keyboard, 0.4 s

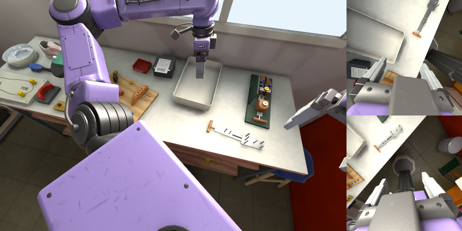R 270 256 86, 0 100 0, 66 0 -75, 94. L 106 401 436, 11 99 -13, -14 -11 -98, 94. Base. Head 48 61. Camera 698, 0 88 48, 100 0 0

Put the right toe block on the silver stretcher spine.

L> a34 f55 w29 i3 e26 l6
